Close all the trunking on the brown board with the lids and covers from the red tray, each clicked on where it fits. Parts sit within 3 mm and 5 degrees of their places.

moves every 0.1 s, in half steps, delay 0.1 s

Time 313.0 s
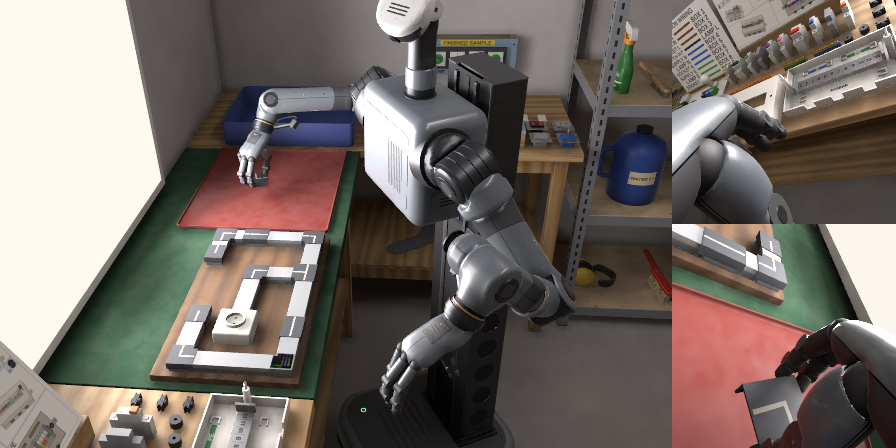C532 R433741688499600500444500417054t516512623i527584625m506583624r487540559e531685702 L525706446500600500593500536096t517513622i529394623m506393625r482393621e593713505

R521498376498454499500
R519500375498454499500
R519500375498452499500r500502499
R521500376498450499500
R521500376498450499500e432498505
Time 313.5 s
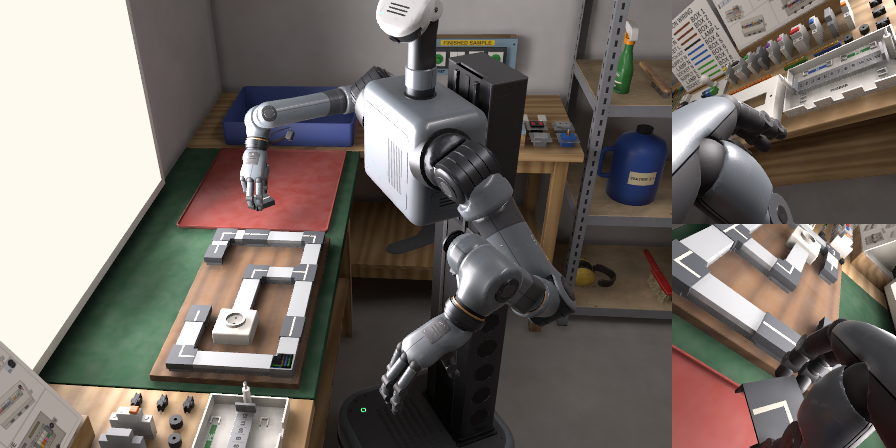C532 R439741654500600500485500401054t516513623i527584625m506583624r487542557e524683703 L525706446500600500593500536096t517513622i529394623m506393625r482393621e593713505

R519498375500452500500e419498500
R519498375500452500500e408504491
R521500376497454500500
R521500376497454500500
R519498375498456499500
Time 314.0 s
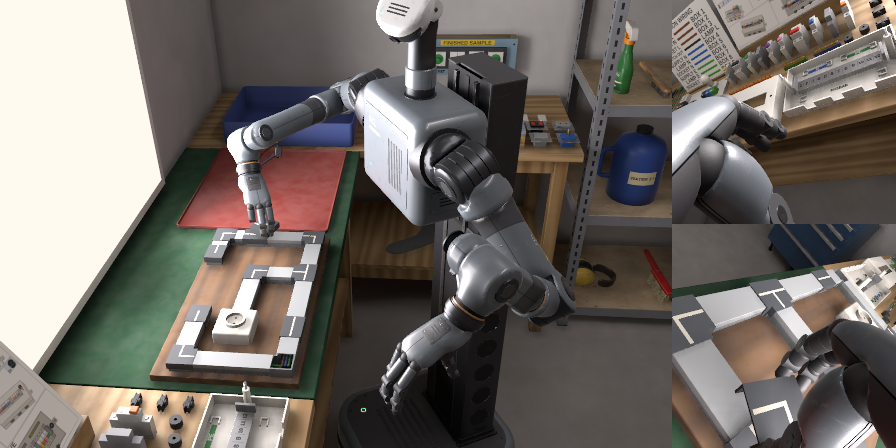C532 R444741620500600500530500405054t516513623i527584625m506583624r486543556e501684702 L525706446500600500593500536096t517513622i529394623m506393625r482393621e593713505

R519498375498458499500
R520500374498464499500
R520500374498470499500
R520498374499482502500e436554404
R522498375499494502500
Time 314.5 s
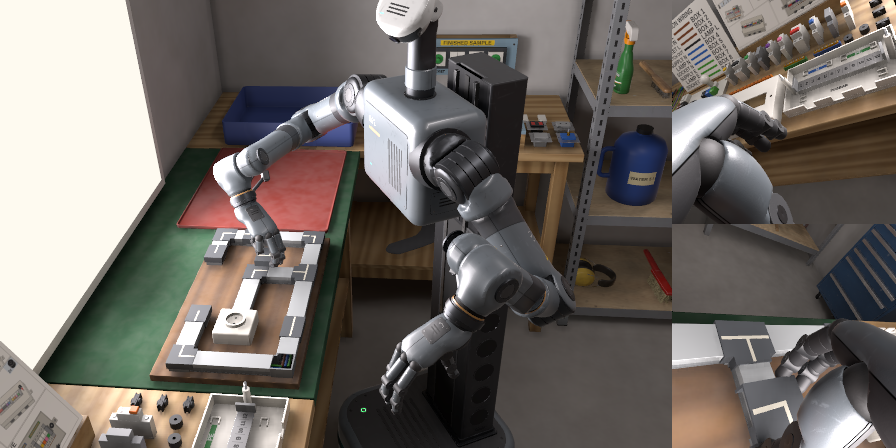C532 R450741587501600501561500421054t516513623i527584625m506583624r486543556e475696684 L525706446500600500593500536096t517513622i529394623m506393625r482393621e593713505

R522498375
R521498376t505534492
R521498376
R521500376
R522500375
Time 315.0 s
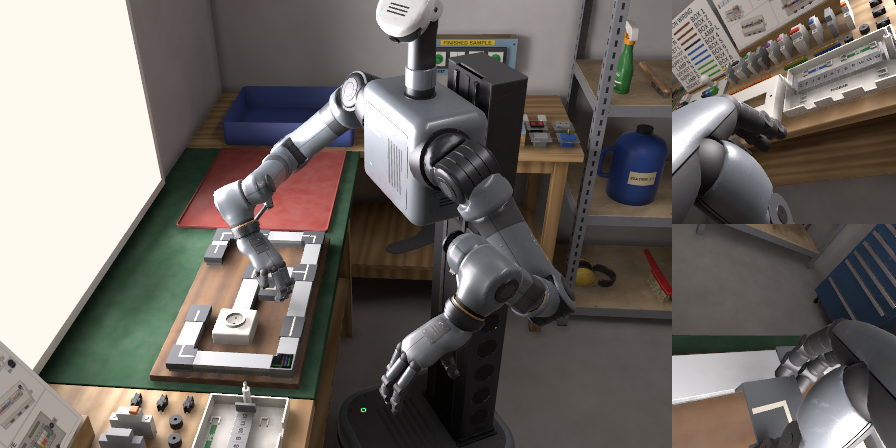C532 R455741553501600501562501422054t517512624i527584625m506583624r486543556e462705656 L525706446500600500593500536096t517513622i529394623m506393625r482393621e593713505

R522498375
R521498379
R520500384
R517504397
R514506414
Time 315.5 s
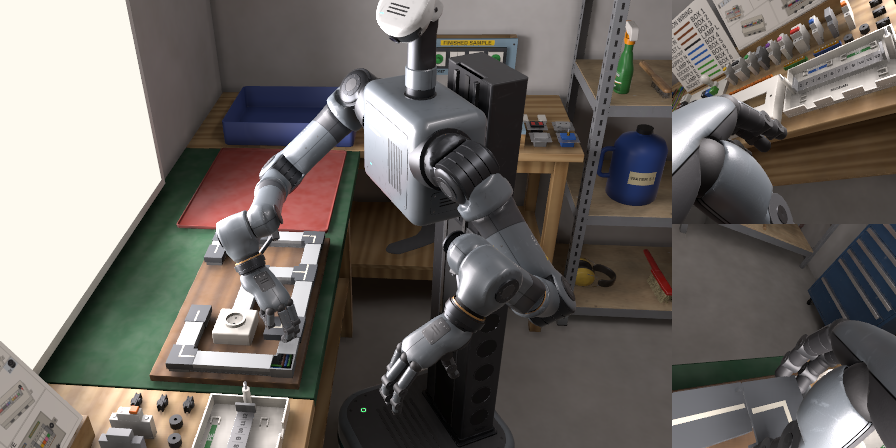C532 R461741520500600502562501422054t517512624i527584625m506583624r486543556e457705626 L525706446500600500593500536096t517513622i529394623m506393625r482393621e593713505

R509510436e505486445
R506512454e496480463
R501508476e494486482
hold
hold
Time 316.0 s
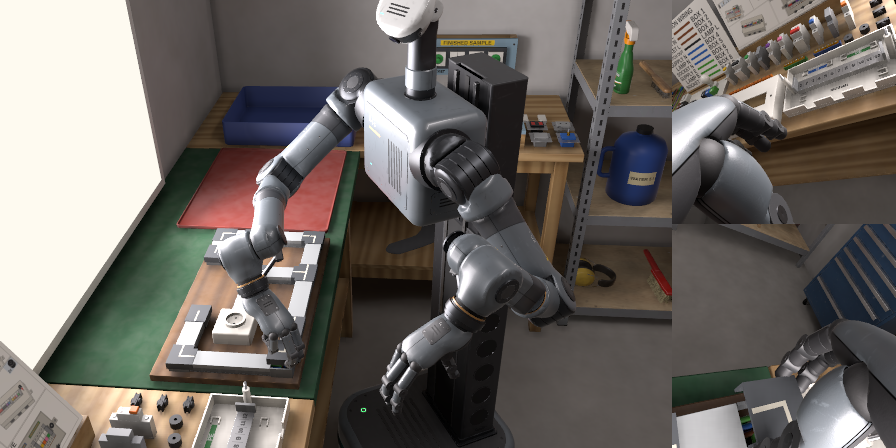C532 R463743507500600501562501421054t517512624i527584625m506583624r486543556e457700611 L525706446500600500593500536096t517513622i529394623m506393625r482393621e593713505

R499500502498500499500
hold
hold
R498510496513498505500
R501518493526496513500
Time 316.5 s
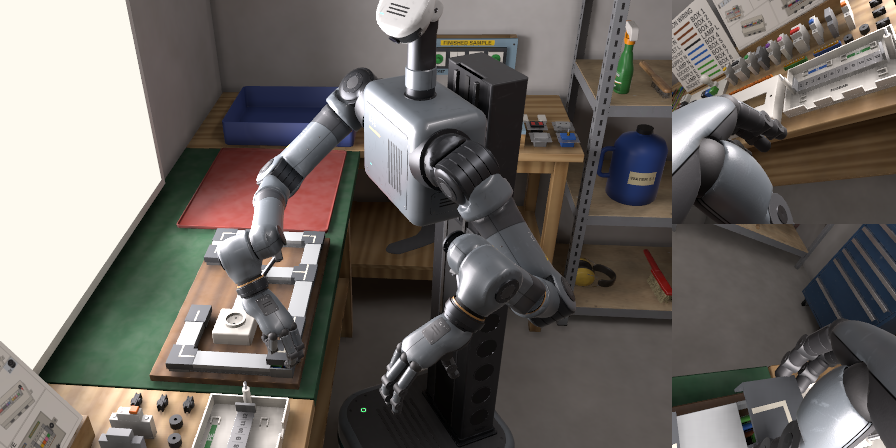C532 R463744507500600501562501421054t517512624i527584625m506583624r486543556e457700611 L525706446500600500593500536096t517513622i529394623m506393625r482393621e593713505

R501518493520498510500
R500512497508500503500
R495506506
R491502511t502535492
R494502508498500499500
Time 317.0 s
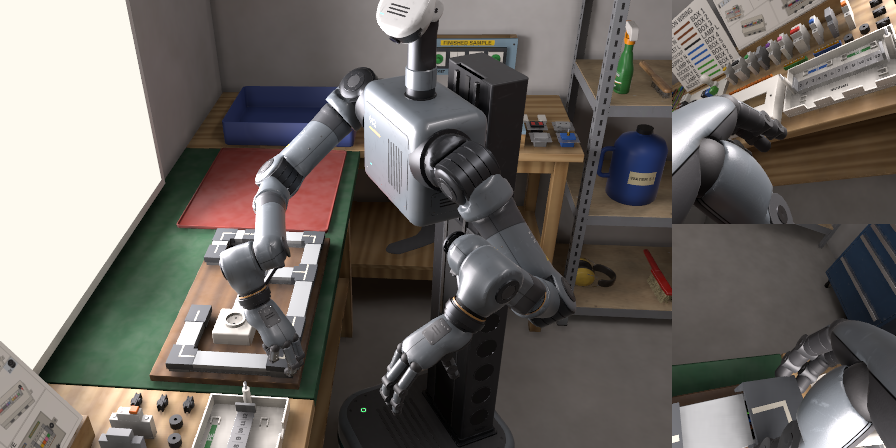C532 R462747507495599513563513423054t517513624i527584625m506583624r486543556e457697605 L525706446500600500593500536096t517513622i529394623m506393625r482393621e593713505

R496506505497500498500
R496508505494500495500
R498508506491500493500
R499510504492500494500
R499512504494498495500
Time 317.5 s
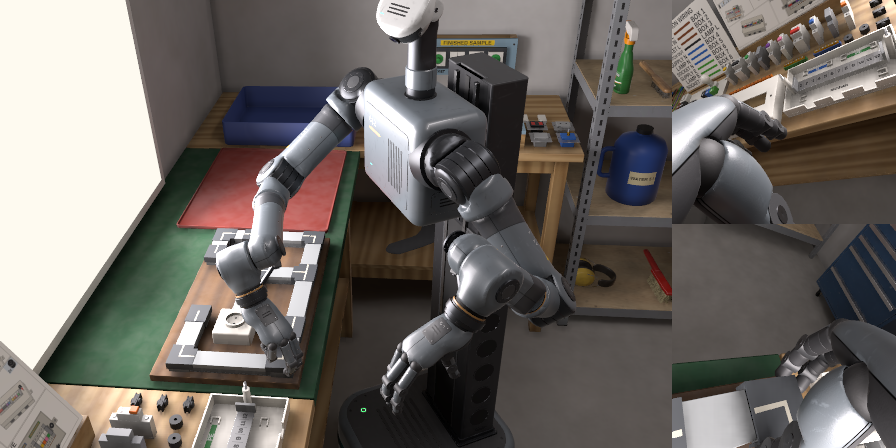C532 R461748507499600507563506422054t517513623i527584625m506583624r486543556e458698608 L525706446500600500593500536096t517513622i529394623m506393625r482393621e593713505

hold
R499504502498500499500
hold
hold
R499518502
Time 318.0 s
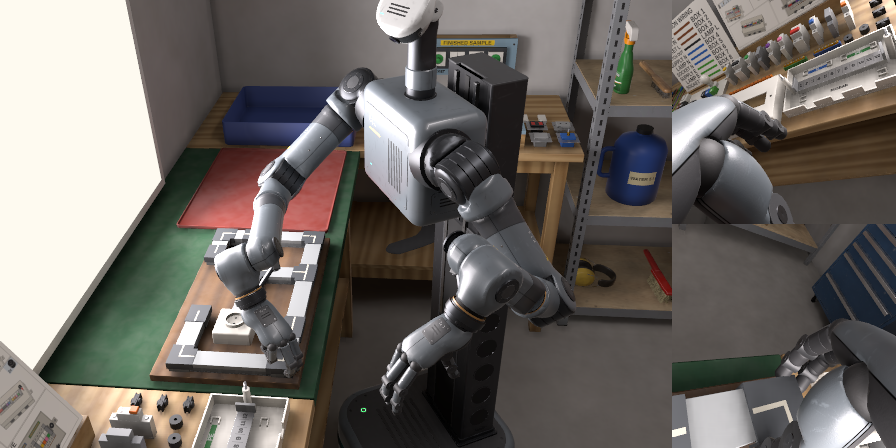C532 R462750508501600505563503422054t517513624i527584625m506583624r486543556e458700609 L525706446500600500593500536096t517513622i529394623m506393625r482393621e593713505

R500534500
R499536502
R498538503
hold
R497534500
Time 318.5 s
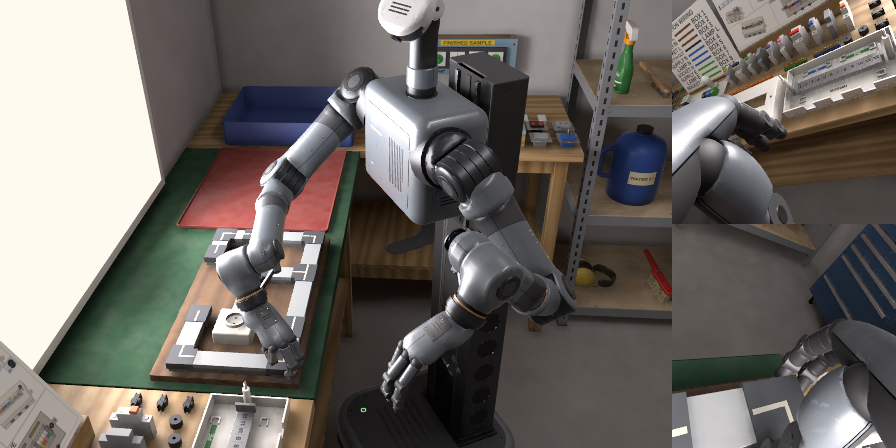C532 R462751507501600503563502422054t517512623i527583624m506582623r486543556e459700609 L525705447500600500593500535096t517513622i529394623m506393625r482393621e593713505

R496526502 L497502495
R498516503
R499506502 L497502495
R499498502
R498496503 L497500500
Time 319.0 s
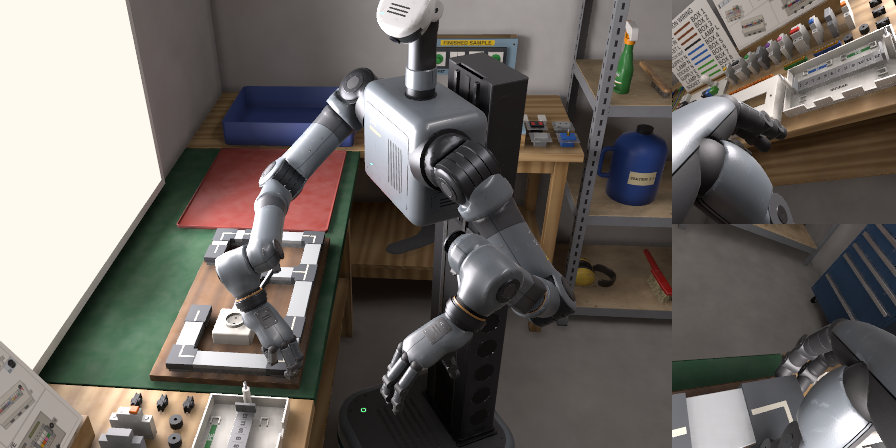C532 R462751507501600504563503422054t517512623i527583624m506582624r486543556e459701609 L525706446500600500593500536096t517513622i529394623m506393625r482393621e593713505

hold
hold
R499500502t502526495i499486499m500486498
R500502500t500509499i500495500m500495499
Rt500499500i500501500m500501500
R499500502t500499500i500501500
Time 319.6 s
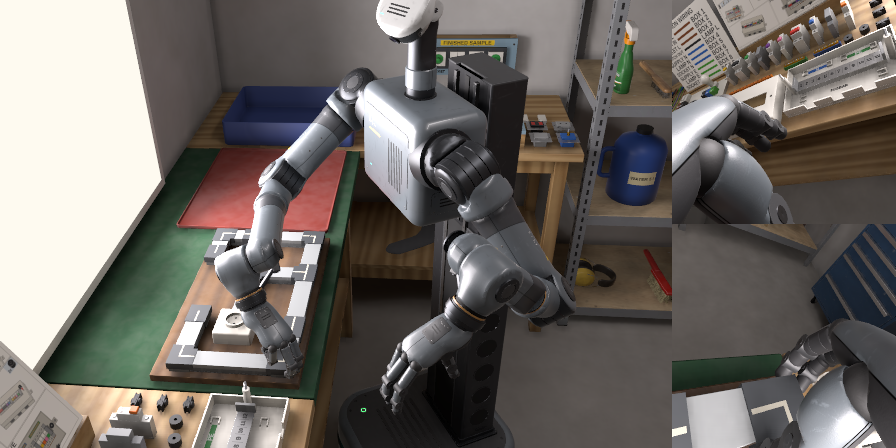C532 R462751507501600504563502422056t517511624i527584625m506583624r486543556e459701609 L525706446500600500593500536096t517513622i529394623m506393625r482393621e593713505

Rt500499500i500502500m500502500
R500494500t500498500i500502500m500502500
R500474500t500494500i500505500m500505500r500499502
R500450500500502500500t500488500i501510500m500511501r500499505
R500430503500512500500t500491500r500497506
R502414507497524500500t500496500i500503500m500504500r500498506
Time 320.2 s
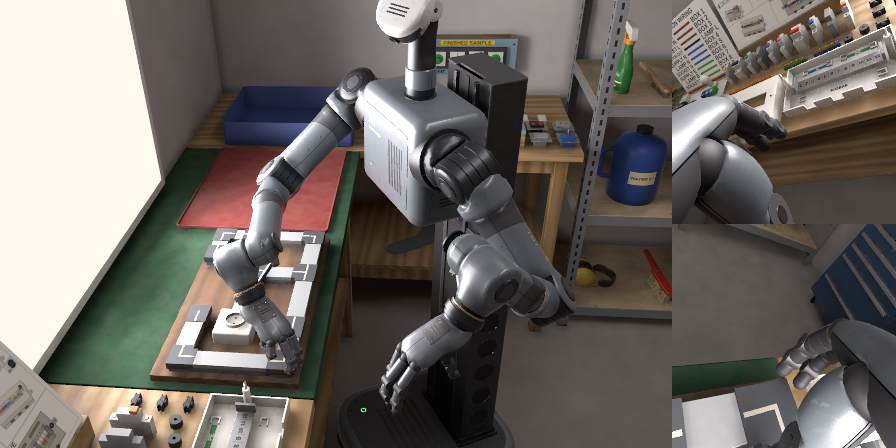C532 R461745508501600505563503422070t517504624i528592625m506590624r487542558e457699609 L525706446500600501593500536096t517513622i529394623m506393625r482393621e593713505

R506398515497534500500i500497500m500498500r500499505
R510390526497540500500t500501500r500500504
R517396544496542502500i500497500m500498500
R524412560496542502500
R527450569499536502500
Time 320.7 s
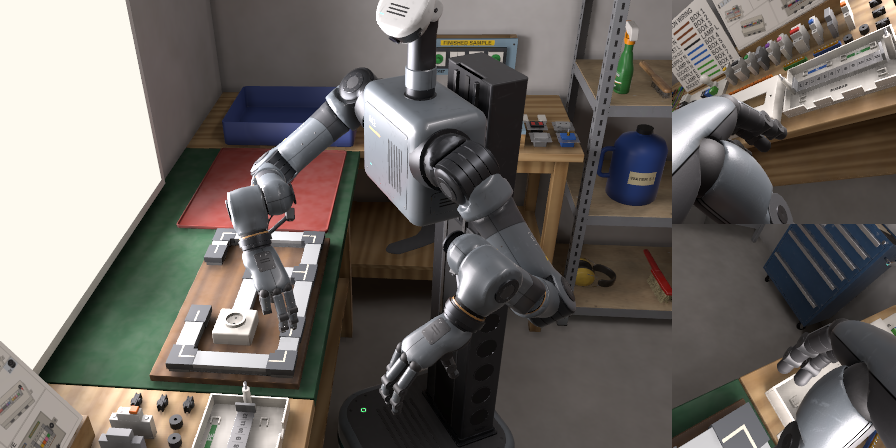C532 R464718513501600501535501406076t517500624i528593625m506593625r487540566e453698619 L525706446500600501593500536096t517513622i529394623m506393625r482393621e593713505

R526482571499526502500
R523500561500514500500
R519502548501506498500
R510502526
R504502508
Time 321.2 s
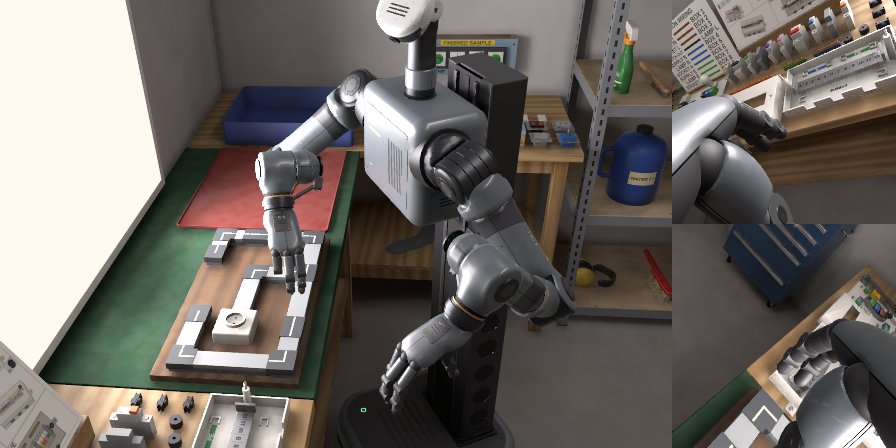C532 R470711530500600499515499401075t517501624i528592625m506593625r487540566e455703633 L525706446500600500593500536096t517513622i529394623m506393625r482393621e593713505

hold
hold
hold
hold
hold
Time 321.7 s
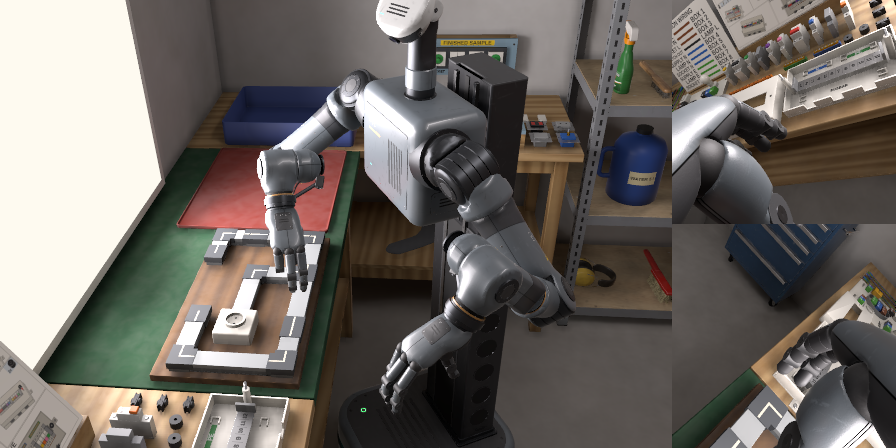C532 R471712531500600500515500401075t517501624i528592625m506593625r487540566e455703634 L525706446500600500593500536096t517513622i529394623m506393625r482393621e593713505

hold
hold
hold
hold
hold
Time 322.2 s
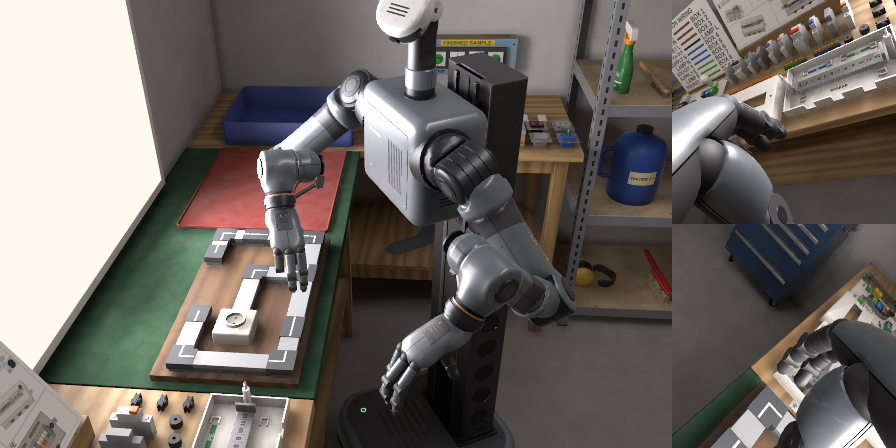C532 R471712531500600500515500401075t517501624i528592625m506593625r487540566e455703634 L525706446500600500593500536096t517513622i529394623m506393625r482393621e593713505

done
